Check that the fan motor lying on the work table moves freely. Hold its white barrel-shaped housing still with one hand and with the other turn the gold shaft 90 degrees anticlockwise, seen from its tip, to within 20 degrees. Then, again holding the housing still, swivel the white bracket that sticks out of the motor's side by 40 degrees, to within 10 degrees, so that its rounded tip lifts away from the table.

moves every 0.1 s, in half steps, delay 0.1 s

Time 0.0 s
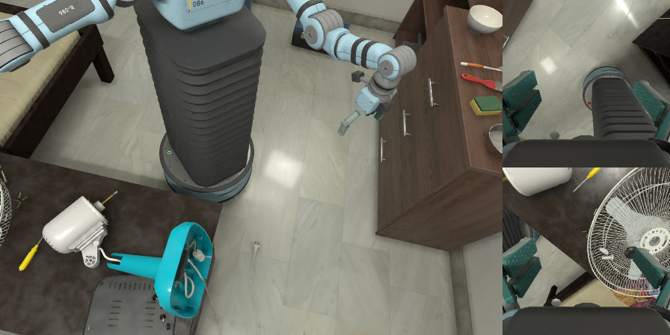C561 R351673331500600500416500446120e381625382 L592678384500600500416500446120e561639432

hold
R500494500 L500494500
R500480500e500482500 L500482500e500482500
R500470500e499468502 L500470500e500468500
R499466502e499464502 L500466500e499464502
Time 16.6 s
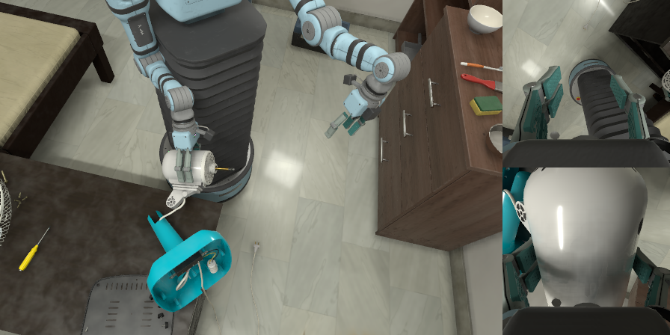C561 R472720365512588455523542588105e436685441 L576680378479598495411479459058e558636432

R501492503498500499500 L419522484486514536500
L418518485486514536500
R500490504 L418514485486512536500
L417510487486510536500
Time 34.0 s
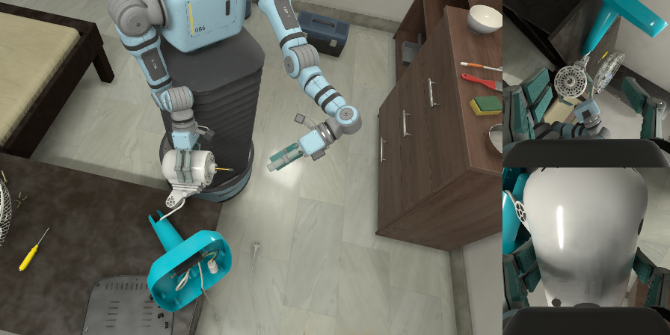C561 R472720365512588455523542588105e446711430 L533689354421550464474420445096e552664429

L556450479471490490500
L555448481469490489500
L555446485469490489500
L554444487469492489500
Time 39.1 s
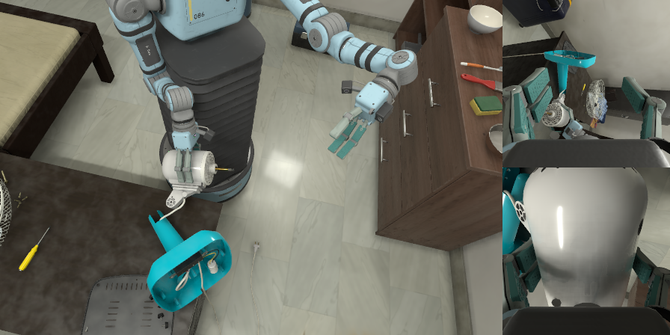C561 R472721365512588455523542588105e441700437 L560645345437537432463408484096e564641432

Re490470510 Le497496505
Re490470510 Le497496505
Re490470510 Le497494505
Re490470510 Le498494503
Re490470510 Le498494503
Re490470510 Le498494503
Re490470510 Le498494503
Re490470510 Le498494503
Re489470512 Le498494503
Re490470510 Le498494503
Re490470510 Le498494503
Re490470510 Le498494503
Re490470510 Le498494503
L500498504500500500500
hold
R497490505
R492490509498496499500
R487488515500494500500
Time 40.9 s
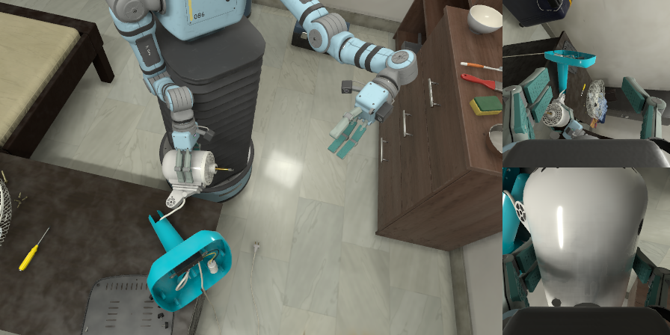C561 R472721365512588455523542588105e440700437 L560646345437538432463408484096e564641432

R479486520500492500500
R474486522500492500500
R474488522500492500500
R475490520499492502500
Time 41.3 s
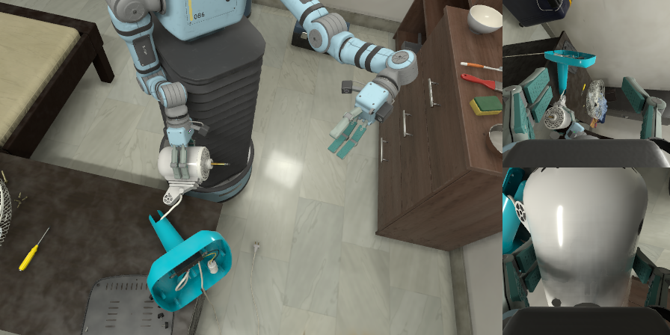C561 R468719368514588455518542589105e434701438 L560646345437537432463408484096e564641432

R479492516497494501500
R483492513497496501500 L501498503
hold
R497490505
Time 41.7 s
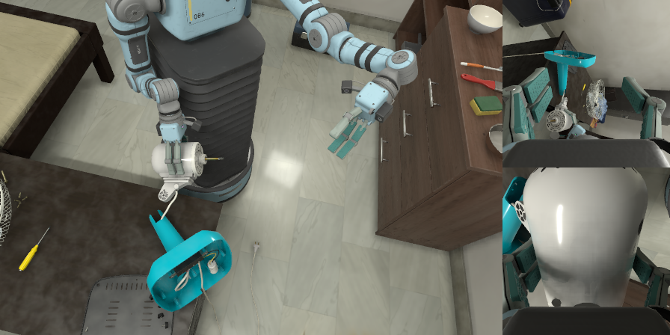C561 R463719371515588455513543589105e426700439 L560645345437537432463408484096e564641432

hold
hold
R500492504
Re501494505 L501492503
R500492504e499484509 L501484503
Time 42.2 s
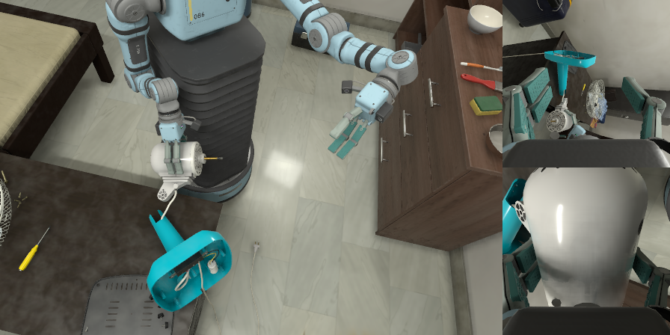C561 R463720371514588455513543589105e425700439 L560645345437538432463408484096e564641432

Re496474514 L500478504e500480500
Re495468516 L500480504e499480502
Re495468516 Le499488502
Re495468516 Le498494503
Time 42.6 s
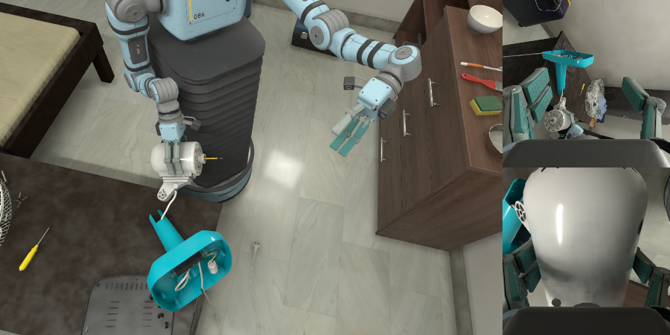C561 R463720371514588455513543589105e425700439 L560642345436538433463408484096e564638432

Re495468516 Le498496503
Re495468516 Le498496503
Re495468516 Le498496503
Re495468516 Le498496503
Re495468516 Le498496503
Re495468516 Le498496503
Re495468516 Le498496503
Re495468516 Le498496503
Re495468516 Le498496503
Re494468518 Le498496503
Re495468516 Le498496503
Re495468516 Le498496503
Re495468516 Le498496503
Re495468516 Le498496503
R500490504 L500498504500500500500
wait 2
R500480504e504490498 L501488503e500490500
R500466504e504476498 L501474503e500476500
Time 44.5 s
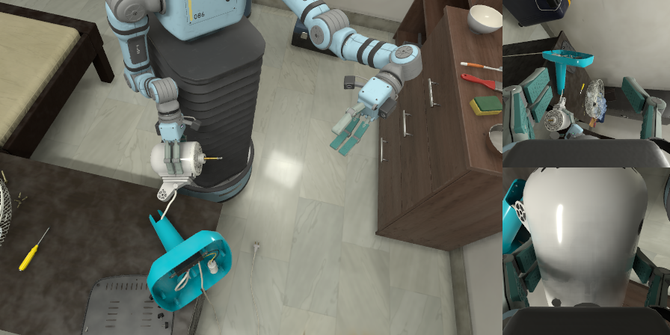C561 R463720372514588455513543589105e425700439 L560642345436538433463408483096e564638432

R500458504e501466498 L501466503e500466500
R500464504e500470500 L500470504e500472500
R500478504e498482503
hold
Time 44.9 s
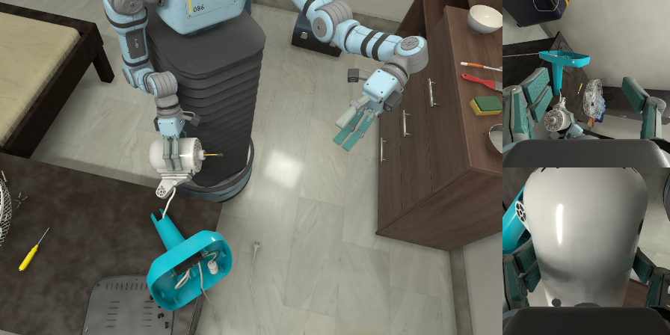C561 R463714371514588456513543589105e425695439 L560636345436538433463408483096e564632432

hold
hold
hold
R488498509496500502500
R475510516492500507500
